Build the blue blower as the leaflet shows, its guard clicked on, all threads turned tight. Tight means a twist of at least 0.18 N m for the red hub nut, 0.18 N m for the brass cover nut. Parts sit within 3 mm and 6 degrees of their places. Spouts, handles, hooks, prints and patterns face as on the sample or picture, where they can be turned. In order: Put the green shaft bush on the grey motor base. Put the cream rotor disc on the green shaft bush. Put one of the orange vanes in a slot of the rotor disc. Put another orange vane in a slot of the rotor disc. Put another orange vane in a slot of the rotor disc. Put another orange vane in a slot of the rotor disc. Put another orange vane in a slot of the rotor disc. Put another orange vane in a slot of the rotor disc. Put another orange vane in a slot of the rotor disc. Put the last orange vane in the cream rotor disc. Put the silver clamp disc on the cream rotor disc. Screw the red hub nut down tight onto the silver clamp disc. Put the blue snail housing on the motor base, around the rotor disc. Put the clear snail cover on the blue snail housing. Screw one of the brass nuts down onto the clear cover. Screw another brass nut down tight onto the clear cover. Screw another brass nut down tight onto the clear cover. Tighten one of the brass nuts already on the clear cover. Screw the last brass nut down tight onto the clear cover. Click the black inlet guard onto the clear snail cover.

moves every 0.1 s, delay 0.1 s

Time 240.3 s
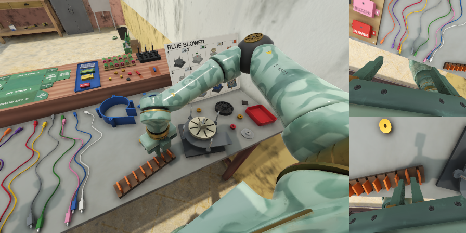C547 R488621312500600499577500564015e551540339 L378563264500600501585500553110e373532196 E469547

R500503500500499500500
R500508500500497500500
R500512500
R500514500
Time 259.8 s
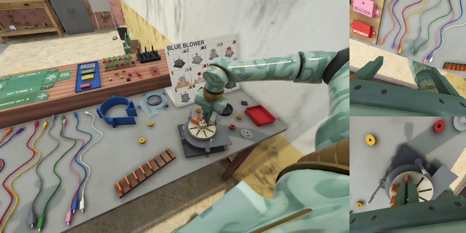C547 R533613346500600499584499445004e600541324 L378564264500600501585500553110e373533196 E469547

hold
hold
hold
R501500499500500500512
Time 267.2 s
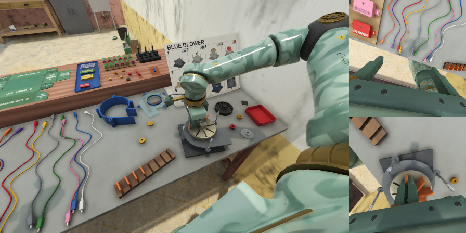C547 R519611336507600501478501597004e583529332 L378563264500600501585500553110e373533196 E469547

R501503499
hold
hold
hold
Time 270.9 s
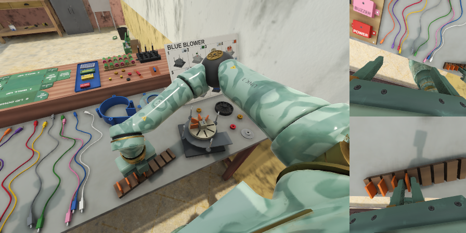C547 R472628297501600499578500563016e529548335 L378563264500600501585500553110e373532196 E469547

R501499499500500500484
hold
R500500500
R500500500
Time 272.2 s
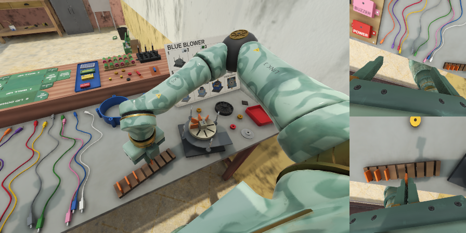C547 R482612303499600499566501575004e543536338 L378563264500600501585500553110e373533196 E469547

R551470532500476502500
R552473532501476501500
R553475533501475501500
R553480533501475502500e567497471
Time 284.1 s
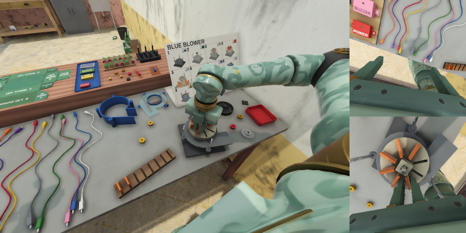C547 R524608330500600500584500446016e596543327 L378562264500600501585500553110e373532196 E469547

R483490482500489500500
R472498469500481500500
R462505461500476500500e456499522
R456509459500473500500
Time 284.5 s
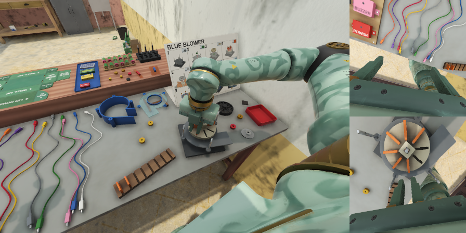C547 R517603322500600500592500461016e588542331 L378562264500600501585500553110e373532196 E469547

R454512460500472500500
R452514463499472500500
R449516466499471501500
R448517469500472501500
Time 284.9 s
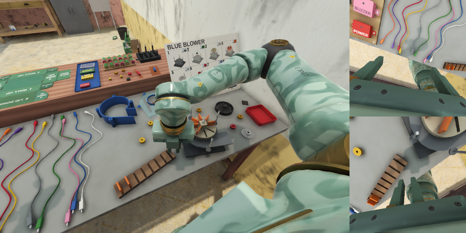C547 R497608305501600500600499502016e560543339 L378562264500600501585500553110e373532196 E469547

R446518471500472501500
R446517475499473501500
R452516481499476501500
R460514486500481501500
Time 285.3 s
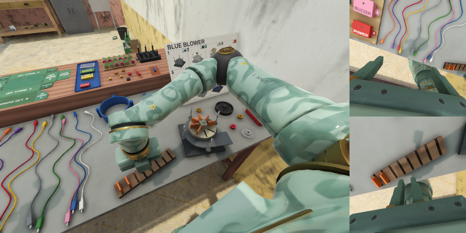C547 R475615293501600500590499543016e531547336 L378563264500600501585500553110e373532196 E469547

R472510491500487501500
R483506495500492501500
R492503498500496501500
R498501500
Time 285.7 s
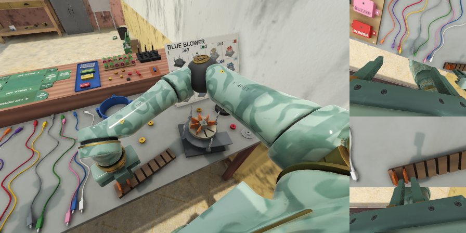C547 R462620288501600499579500562016e518549330 L378563264500600501585500553110e373532196 E469547

hold
hold
R500506500
R500512500
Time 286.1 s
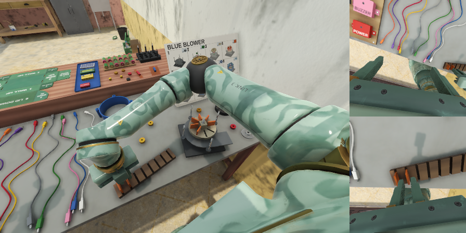C547 R461621288500600499578500562016e518549330 L378562264500600501585500553110e373532196 E469547

R500514500
R500514500
R500511500
R500506500
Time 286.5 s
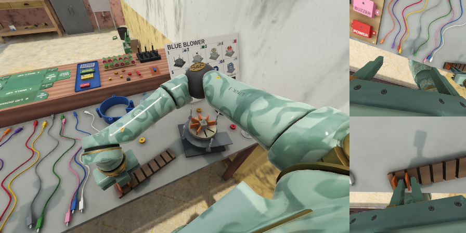C547 R461627288501600499578500562016e518553329 L378563264500600501585500553110e373532196 E469547

R500503500
hold
hold
R501499499500500500484
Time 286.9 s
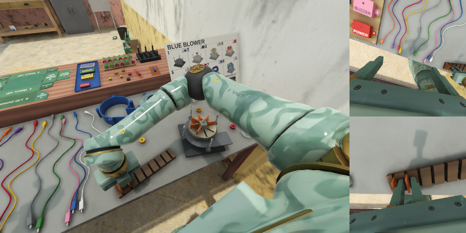C547 R461628288501600499578500562016e518554329 L378562264500600501585500553110e373532196 E469547

hold
hold
hold
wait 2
R500490500
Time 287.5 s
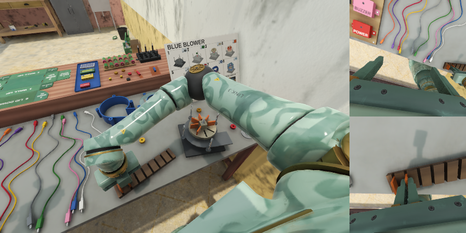C547 R461628288501600499578500562004e518554329 L378563264500600501585500553110e373532196 E469547

R501481501
R508479504500499500500
R517480509500498500500
R531479517501496501500
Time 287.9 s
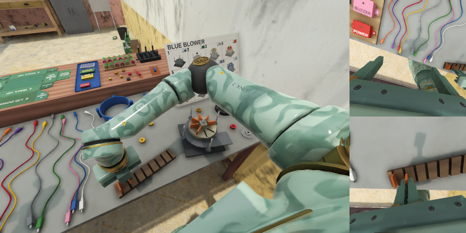C547 R463621289500600499578500563004e519550331 L378563264500600501585500553110e373532196 E469547

R543478524501495501500
R550479527501494501500
R552480529501494501500
R552482529501494501500
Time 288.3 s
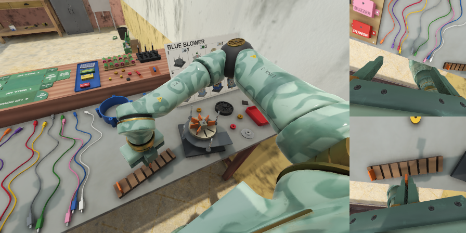C547 R482612300497600501572501569004e539542338 L378563264500600501585500553110e373532196 E469547

R552483529502493501500e566480496
R553484529502493500500
R553484529501494500500
R553486530501494501500
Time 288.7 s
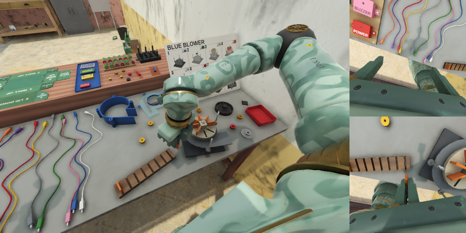C547 R504605313495600503565501576004e570535337 L378563264500600501585500553110e373533196 E469547

R553488530502493501500
R553490530502493500500
R551493528502494500500
R542500523502496500500
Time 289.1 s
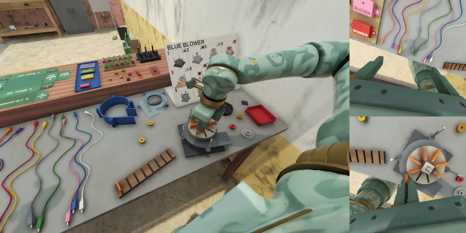C547 R526600327492600504557502582004e600535324 L378563264500600501585500553110e373533196 E469547

R530506517501497500500
R516510510
R506510504
R501506500
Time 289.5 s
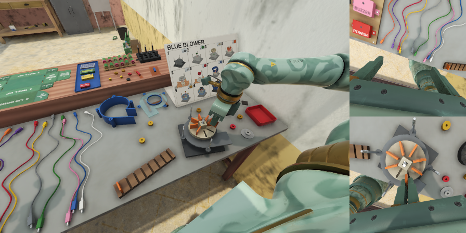C547 R537602333491600504554501584004e612540313 L378563264500600501585500553110e373533196 E469547

hold
hold
R500500500
R500501500
R500507500
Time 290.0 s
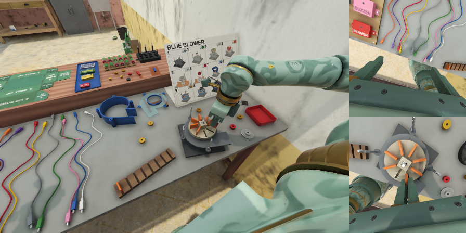C547 R537603333491600505554501584004e612540313 L378563264500600501585500553110e373533196 E469547

R499512500501501500500
R499512500
R499510500
R499507500
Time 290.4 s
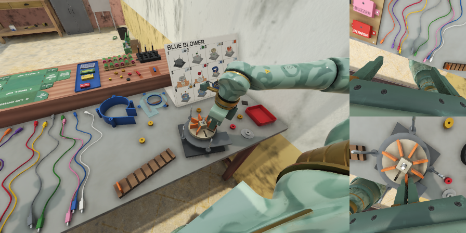C547 R536608333491599505555500584004e611541314 L378563264500600501585500553110e373533196 E469547

R500504500
R501502499
R502502499499500499500
R502502499498500497500
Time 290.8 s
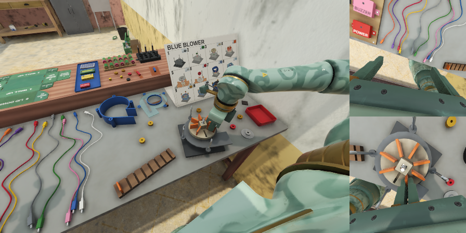C547 R536610333491599505555500584004e611541314 L378563264500600501585500553110e373533196 E469547

R500502500497500496500
R499504500496500495500
R499505500497500495500
R499503500498500496500
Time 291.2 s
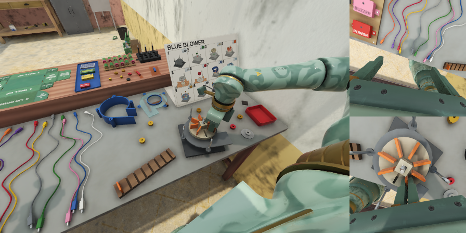C547 R537611333497600501555501584004e608541318 L378563264500600501585500553110e373533196 E469547

hold
hold
hold
hold
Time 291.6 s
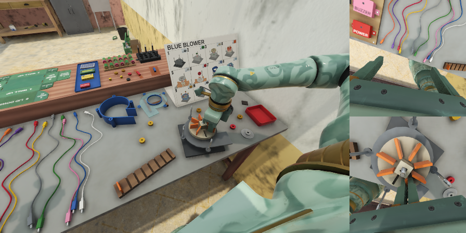C547 R536612333501600499555500584004e605540320 L378563264500600501585500553110e373533196 E469547

R500500500500500500512
hold
hold
hold
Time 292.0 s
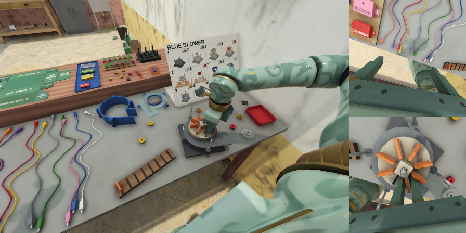C547 R536612333501600499555500584016e605540320 L378563264500600501585500553110e373533196 E469547

hold
R501492499
R500480499
R496474497e501491500
R490473493500501500500e493488505
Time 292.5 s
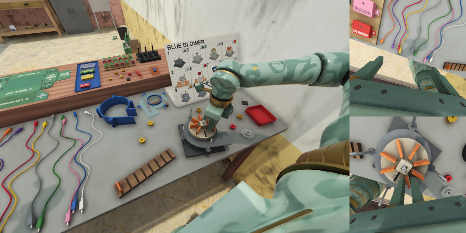C547 R536607333500600499555500584016e606539319 L378563264500600501585500553110e373533196 E469547

R476481486500503500500e480486515
R459494476500505500500e462487527
R450504470500506500500
R447510468499506500500
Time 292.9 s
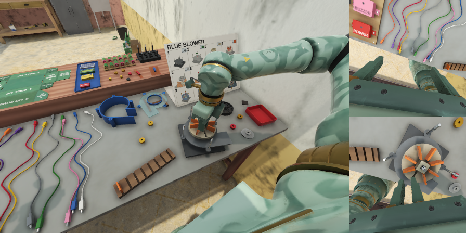C547 R523601325501600500559499581016e597533325 L378562264500600501585500553110e373532196 E469547

R447513468499506501500
R447515468500506501500
R447516468500506501500
R446516468500506501500
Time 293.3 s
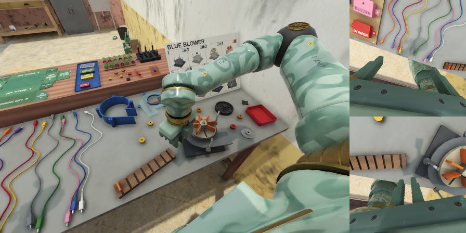C547 R501606311502600500566499575016e569534337 L378562264500600501585500553110e373532196 E469547

R447517468499506501500
R447517468499506501500
R447517469500506501500
R447517469500506501500
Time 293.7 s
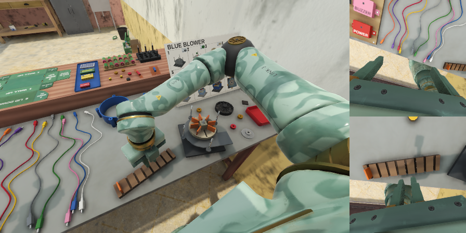C547 R478614297502600499573499569016e539541338 L378562264500600501585500553110e373532196 E469547

R453514471500505501500
R460511476500504502500
R470508482500503502500
R482505489500502501500
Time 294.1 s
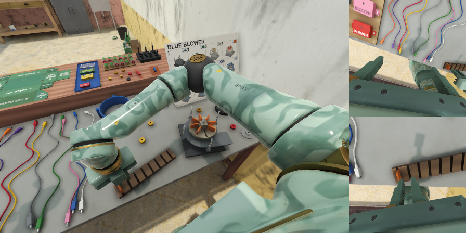C547 R459619285501600500577499563016e516548329 L379562264500600501585500553110e373532196 E469547

R491503495
hold
hold
R500501500
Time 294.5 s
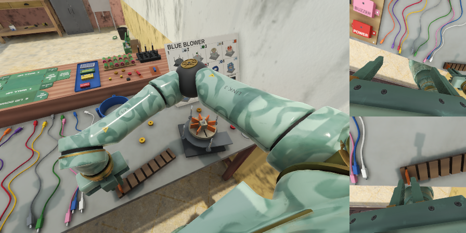C547 R455620283501600500578500562016e511550326 L378562264500600501585500553110e373532196 E469547

R500505500
R500511500
R500514500
R501514500
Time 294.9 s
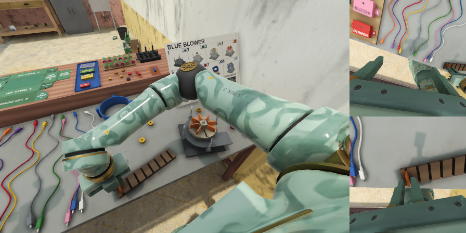C547 R455624283501600500578500562016e511551326 L378562264500600501585500553110e373532196 E469547

R501511499
R500507500
R500503500
hold
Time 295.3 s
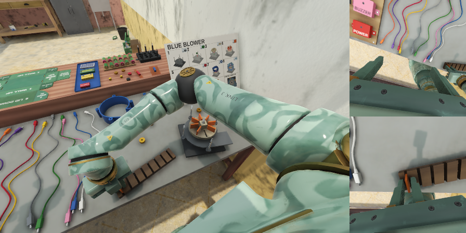C547 R455628284501600500578500562016e511554325 L378562264500600501585500553110e373532196 E469547

R501499499500500500484
hold
hold
R500500500
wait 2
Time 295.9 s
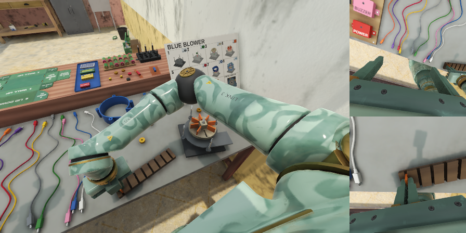C547 R455628283501600500578500562004e511555325 L378562264500600501585500553110e373532196 E469547

R500490500
R501480500
R508478504500501500500
R517480509501503500500
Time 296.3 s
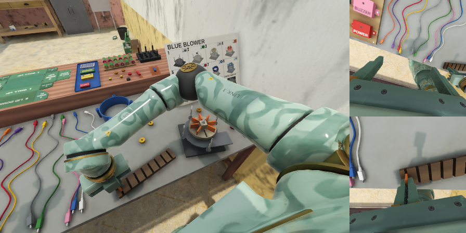C547 R456623284500600500578500562004e512552326 L379562264500600501585500553110e373532196 E469547

R531480518501506500500
R542479524501507500500
R549478528502508500500
R552479529502509500500
